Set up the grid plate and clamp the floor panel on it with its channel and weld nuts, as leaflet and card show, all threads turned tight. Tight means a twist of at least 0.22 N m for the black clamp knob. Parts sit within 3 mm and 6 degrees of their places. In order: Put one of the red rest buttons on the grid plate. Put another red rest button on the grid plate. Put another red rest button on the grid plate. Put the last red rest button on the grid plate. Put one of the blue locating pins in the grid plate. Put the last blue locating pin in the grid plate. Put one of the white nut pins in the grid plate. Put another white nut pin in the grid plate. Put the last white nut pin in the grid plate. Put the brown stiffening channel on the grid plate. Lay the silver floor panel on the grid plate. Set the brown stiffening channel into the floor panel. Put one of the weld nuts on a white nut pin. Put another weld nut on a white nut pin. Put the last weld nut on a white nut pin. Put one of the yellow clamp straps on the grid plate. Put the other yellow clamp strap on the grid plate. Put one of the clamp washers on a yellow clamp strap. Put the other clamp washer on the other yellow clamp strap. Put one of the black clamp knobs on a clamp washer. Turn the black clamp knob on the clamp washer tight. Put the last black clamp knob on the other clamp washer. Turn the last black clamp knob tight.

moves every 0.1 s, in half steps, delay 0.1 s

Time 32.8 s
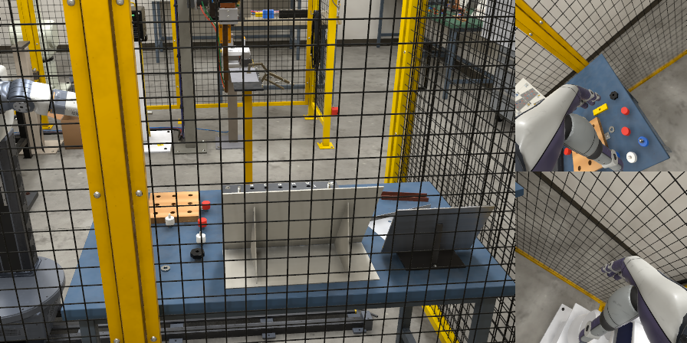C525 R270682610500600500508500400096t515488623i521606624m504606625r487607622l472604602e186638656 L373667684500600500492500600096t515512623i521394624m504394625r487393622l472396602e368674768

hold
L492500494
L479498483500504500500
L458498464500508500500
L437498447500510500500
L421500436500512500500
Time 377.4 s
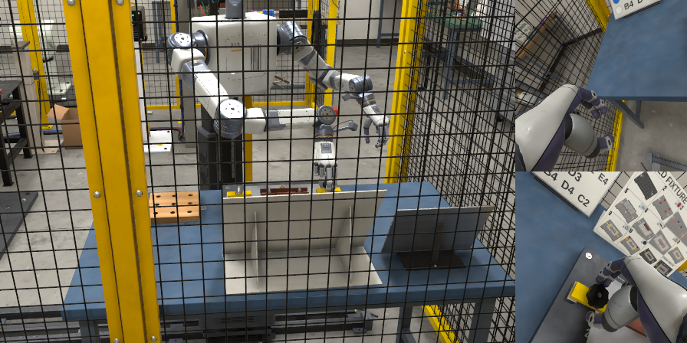C525 R559706674500600500503500400049t515514624i524578626m506578625r490540566l479539559e478651678 L610699748495600496435500576035t515478624i524428625m506428625r490460566l478461559e572661847

R500500498500480500500t500501500
R500500498500454500500
R498500498500438500500e454482460
R498500500500436500500
R498500500500456500500
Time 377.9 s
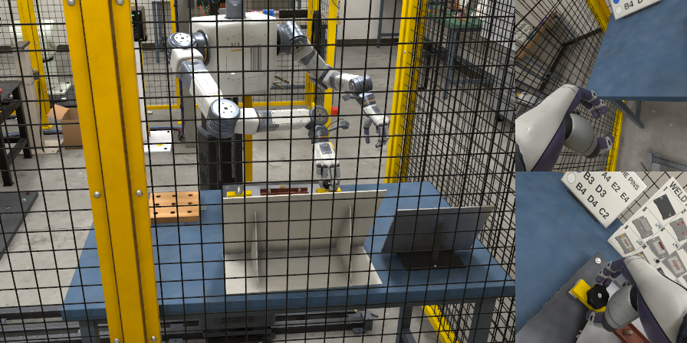C525 R559706674500600500540500408048t515515624i524578626m506578625r490540566l479539559e470648671 L610699748495600496435500576035t515478624i524428625m506428625r490460566l478461559e572661847

R500500502500482500500
hold
hold
Rt500503500i500496500m500497500
Rt500505500i500494500m500495500
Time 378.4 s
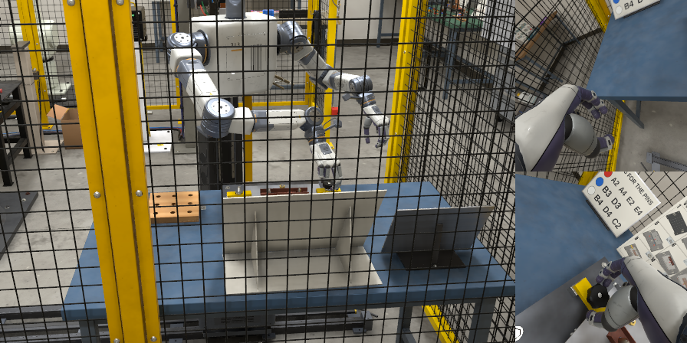C525 R559706674500600500547500412047t515516624i524578626m506578625r490540566l479539559e469647670 L610699748495600496435500576035t515478624i524428625m506428625r490460566l478461559e572661847

hold
Rt500504500i500494500m500495501
Rt500504500i500494500m500496500
Rt500504500i500499500m500495500
Rt500500499i500497500m500499500
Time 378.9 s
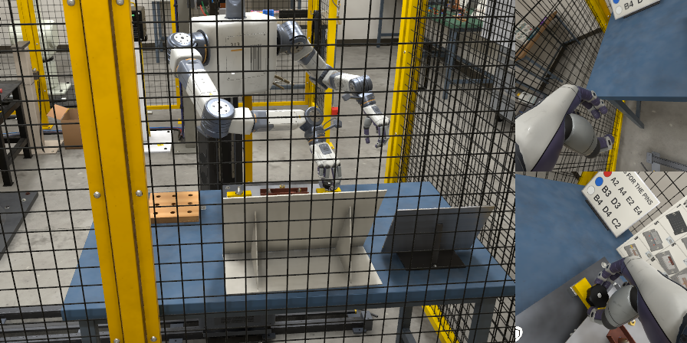C525 R559706674500600500547500412036t515521624i524571626m506572626r490540566l479539559e469647670 L610699748495600496435500576035t515478624i524428625m506428625r490460566l478461559e572661847

Rt501511498i499492498m500494498r500500499
Rt502523494i498486496m499489496r500500497l500501498
Rt503534489i498480494m499483494l501500497
Ri498481494r500500497l501501497
R500500500500520500500t504533488i498480494m500484494r500500497l501501498
R500500500500546498500l501500498
R500500500500568500500r500500497l500500498e550516538
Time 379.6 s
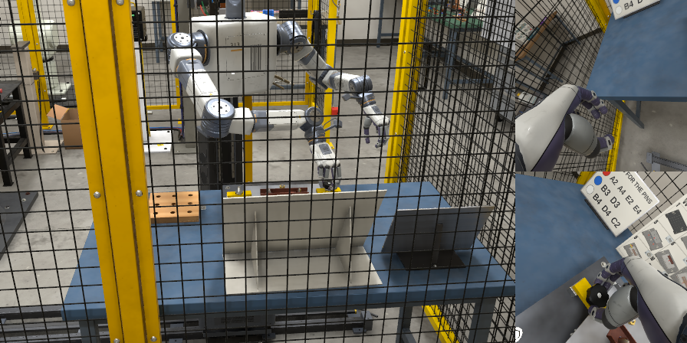C525 R559706674500600500543500410032t514523624i525570626m506570625r490540562l479540556e469648671 L610699748495600496435500576035t515478624i524428625m506428625r490460566l478461559e572661847

R500500500500584500500
R498500500500592502500t512532489m499483494r500501497l500500498e571502554
R496500500500594502500t518532489i495484495l500501498e573480550
R492500500500586502500t524531489m498481493r500501498l500501498e568472545
R490498503500574502500t530531489m497480492r500501498e556472537
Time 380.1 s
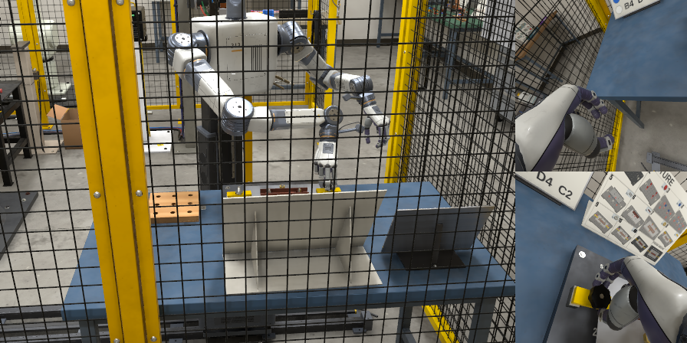C525 R560707674501600500468500405025t495528621i526564625m508572625r490541558l479540553e488648685 L610699748495600496435499576035t515478624i524428625m506428625r490460566l478461559e572661847

R490498504502552502500t535531489l500501499e537478526
R490498506502528502500
Rt516530491i496488496m497481494r499501499l500501499
hold
Rt513526492i497489496m497483494
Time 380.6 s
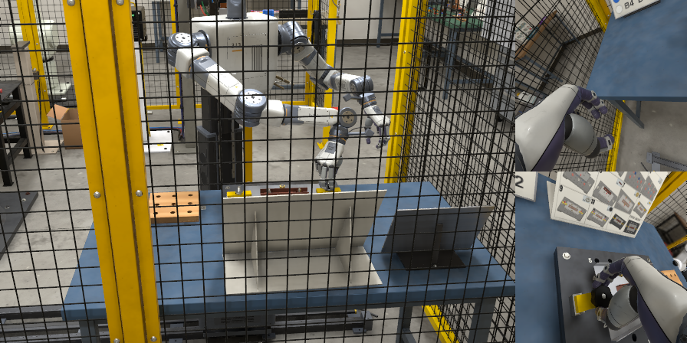C525 R561707674501600499445500417028t502526622i526564625m509574626r490542556l478542551e493644688 L611699748494600496435499576035t515478624i524428625m506428625r490460566l478461559e572661847

Rt507511498i498496498m498493498
Rt501499500i500501500m500501500r501499500
Rt501497500i499504500m500503500
Rt501495500i500505500m500504500l500500501
Rt506487501i499513500m499510499r500499502l501498502
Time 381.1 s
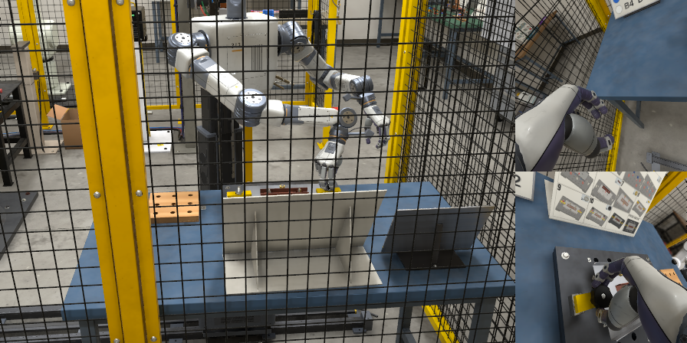C525 R561707674500600499443500418032t501524622i528565625m509576626r490541556l478542551e493644688 L610699748494600496435499576035t515478624i524428625m506428625r490460566l478461559e572661847

Rt511488502i497513500m498507500r500499506l500499502
Rt510494502i496511500m498501500l500499504
R502500498t507500501i497503500m498495500l500499503
R502498498500496500500i499498501r499501504l501497504
R500492500500490500500t502502500i500497500l501498503
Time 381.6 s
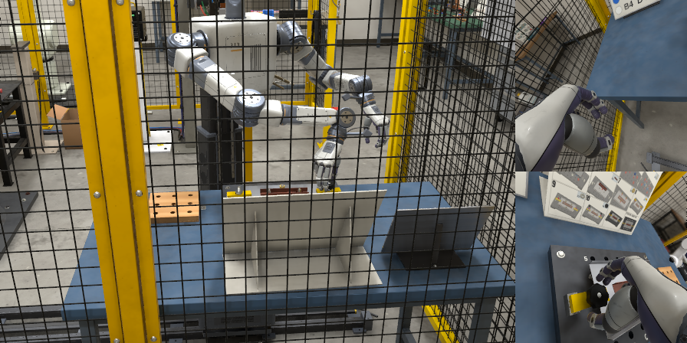C525 R559707674500600500442500418052t513514624i524580625m507581625r491540562l478540555e493645688 L610699748495600496435500576035t515478624i524428625m506428625r490460566l478461559e572661847

R498488500500480500500r500500502l501500504
R498482500500470500500m500499500r500500502
R500480498500466500500
R500480498500464500500
R500480500500464500500
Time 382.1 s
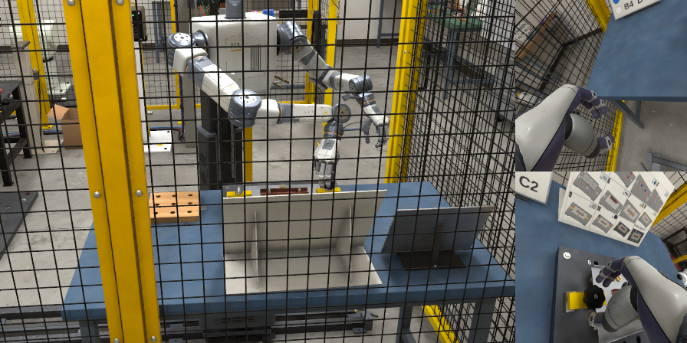C525 R559703674500600500462500408048t514515624i524578625m506578625r490541566l479539560e488643681 L610699748495600496435500576035t515478624i524428625m506428625r490460566l478461559e572661847

R500478500500464500500e474480467
R494482492500466500500e472478465
R483486481500470500500
R466492464502476500500
R449498448502480500500
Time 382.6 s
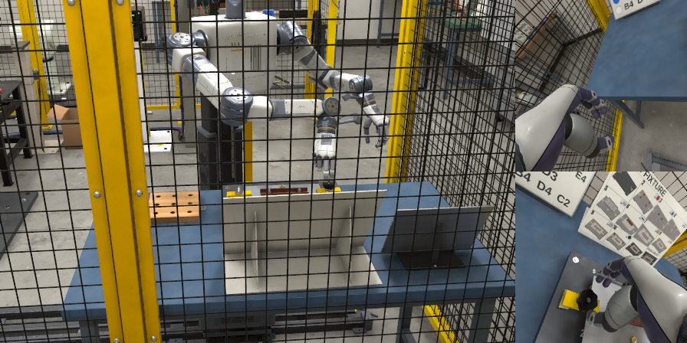C525 R558698673500600500488500401048t514515624i524578625m506578625r490541566l479539560e482639674 L610699748495600496435500576035t515478624i524428625m506428625r490460566l478461559e572661847

R437502435500482500500
R432504431500482500500e413484450
R443504443500484500500
R462504462500490500500
R483502481
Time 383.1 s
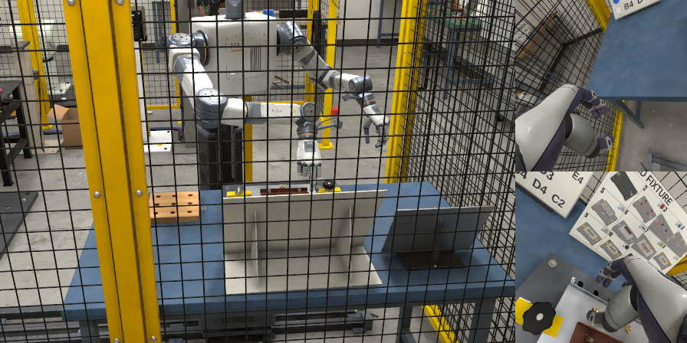C525 R542699657500600500506500400048t514515624i524578625m506578625r490541566l479539560e460636662 L610699748495600496435500576035t515478624i524428625m506428625r490460566l478461559e572661847

hold
R500500500
R500500500500500500500
hold
B498494491
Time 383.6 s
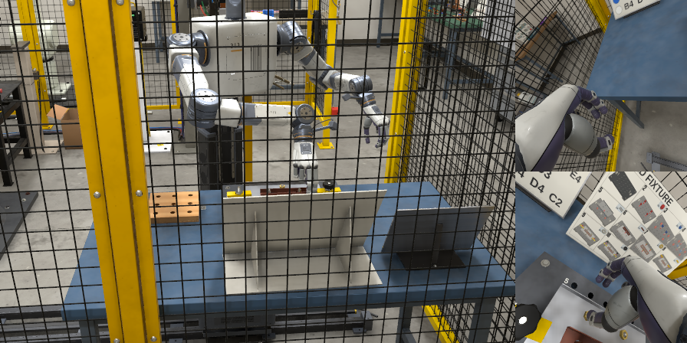C525 R541699655500600500507500400048t514515624i524578625m506578625r490541566l479539560e459636661 L610699748495600496435500576035t515478624i524428625m506428625r490460566l478461559e572661847

B493483475
B487471457
B484462446
B484459442
B488463449
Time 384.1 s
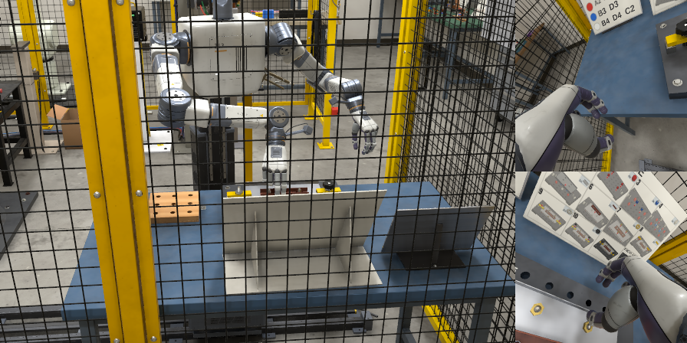C525 R505699645500600500492500400048t514515624i524578625m506578625r490541566l479539560e426636664 L588699727494600497447499585035t515478624i524428625m506428625r490460566l478461559e565661831

B493475465
B497490485
hold
hold
hold
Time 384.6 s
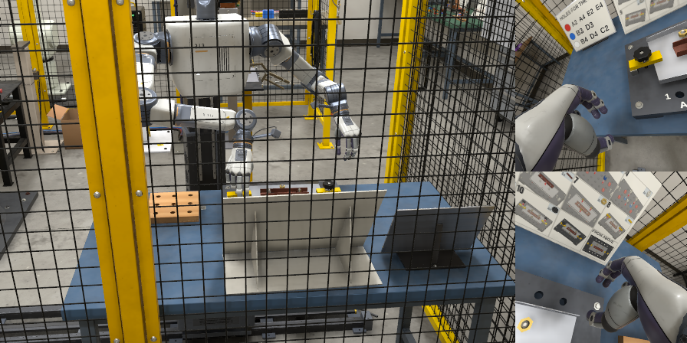C525 R491699643500600500486500401048t514515624i524578625m506578625r490541566l479539560e411636666 L578699719494600497452500588035t515478624i524428625m506428625r490460566l478461559e561661823

hold
hold
hold
hold
hold
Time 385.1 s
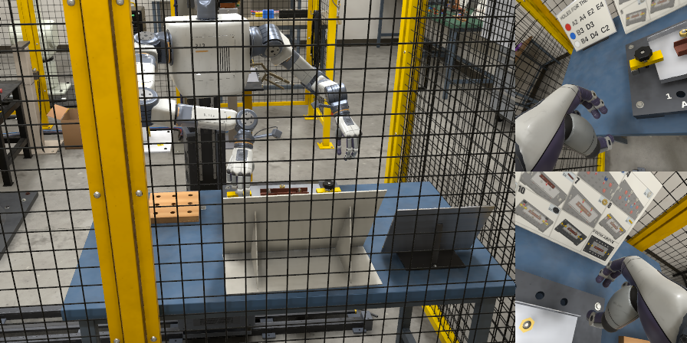C525 R491699642500600500486500401048t514515624i524578625m506578625r490541566l479539560e412636665 L578699719494600497452500588035t515478624i524428625m506428625r490460566l478461559e561661824

hold
R496500498
R482502499500498500500
R466504498
R436510495500496500500
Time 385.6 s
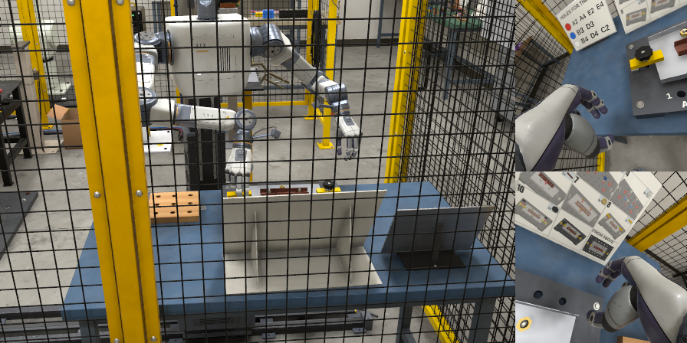C525 R488699642500600500487500401048t514515624i524578625m506578625r490541566l479539560e409636665 L578699719494600497452500588035t515478624i524428625m506428625r490460566l478461559e561661824

R409514491500492500500e406494499
R393518489500490500500e390492506
R387518490500490500500e388486512
R389518492500492500500e389486520
R391518491502492500500e391486528
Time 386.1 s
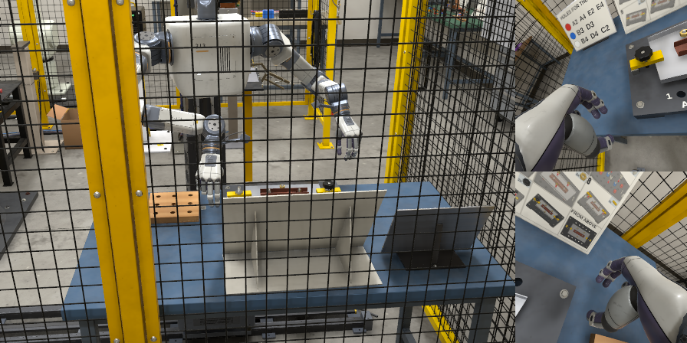C525 R461703640500600499494499400048t514515624i524578625m506578625r490541566l479539560e382634667 L578699719494600497452500588035t515478624i524428625m506428625r490460566l478461559e561661824

R391518491502492500500e394486535
R389520490500492500500e398484541
R389520490500490500500e402476545
R389520490500490500500
R389518490500492500500
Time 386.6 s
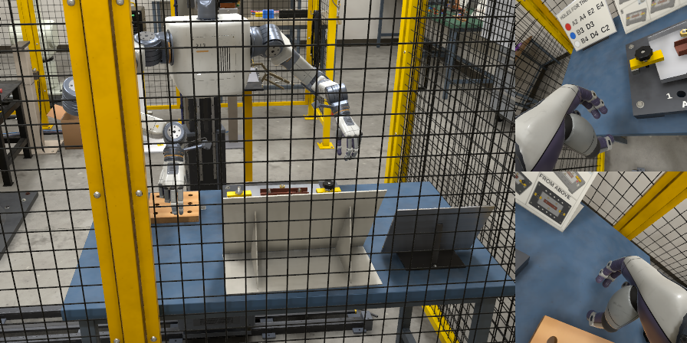C525 R433708637500600500503500400048t514515624i524578625m506578625r490541566l479539560e356629678 L578699719494600497452500588035t515478624i524428625m506428625r490460566l478461559e561661824

R389518492500492500500
R389518490500490500500
R389518492500490500500e437474559
R389518492500492500500e445472557
R387518490500492500500e453474554
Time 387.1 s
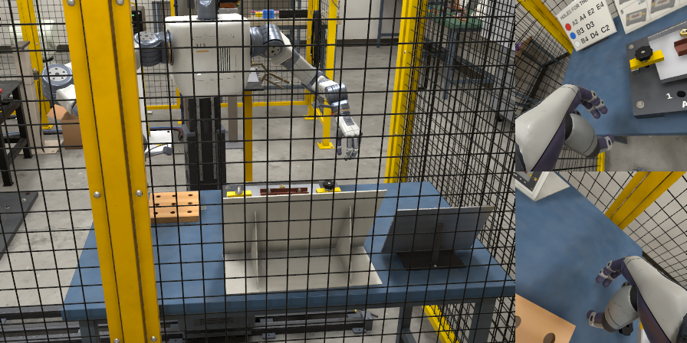C525 R404713635500600500511500401048t514515624i524578625m506578625r490541566l479539560e338623694 L578699719494600497452500588035t515478624i524428625m506428625r490460566l478461559e561661824

R393518489500492500500e460478550
R397516491500492500500
R424514494500494500500
R448510495500496500500
R478506497
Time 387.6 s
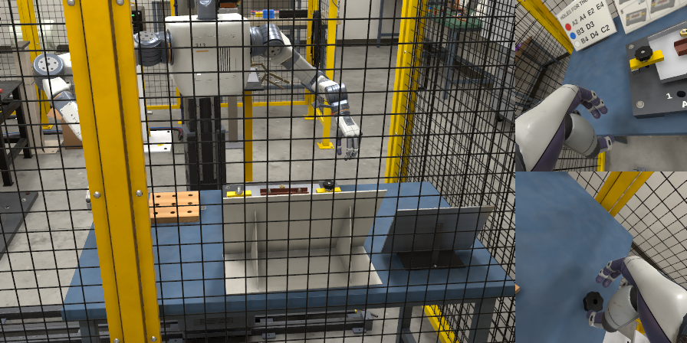C525 R383717633500600500516500401048t514515624i524578625m506578625r490541566l479539560e331619703 L578699719494600497452500588035t515478624i524428625m506428625r490460566l478461559e561661824

R492502498
hold
hold
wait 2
R502500500
hold
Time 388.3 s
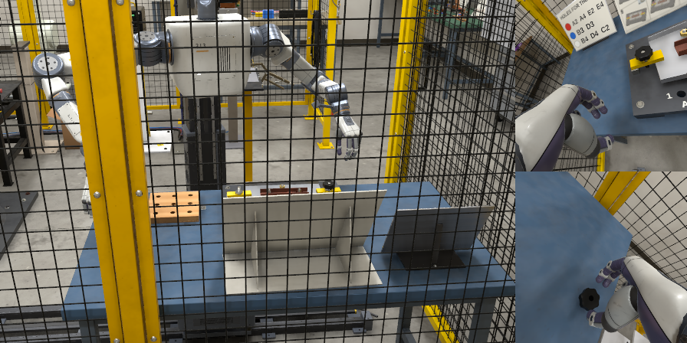C525 R381717633500600500517500401048t514515624i524578625m506578625r490541566l479539560e330619704 L578699719494600497452500588035t515478624i524428625m506428625r490460566l478461559e561661824

R502500500
hold
hold
R500514500500502500500
R500530500500504500500
R502538500
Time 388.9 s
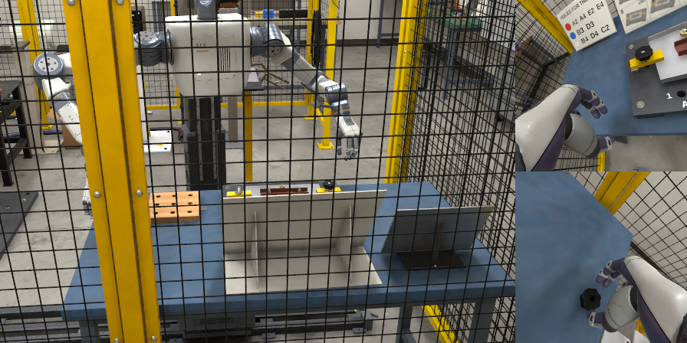C525 R381719633500600500516500401048t514515624i524578625m506578625r490541566l479539560e331619703 L578699719494600497452500588035t515478624i524428625m506428625r490460566l478461559e561661824

R502534498
R500520500
hold
hold
R500500500
